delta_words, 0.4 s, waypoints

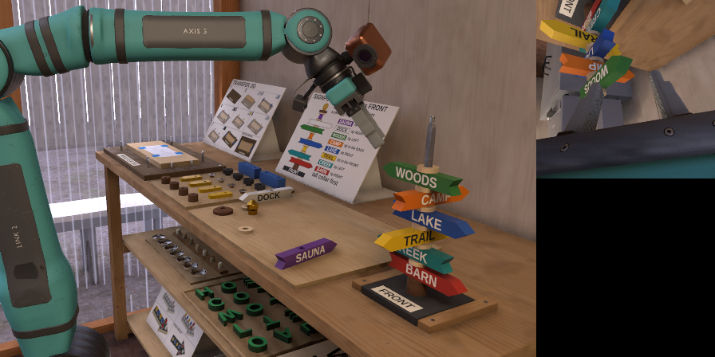R 200 185 1001, 60 79 -13, 20 0 98, 57. Camera 1288, 0 26 97, 100 -1 0

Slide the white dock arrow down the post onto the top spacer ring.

R left 50 down 36 away 155 tipaway 2 ccw 13 tipleft 21
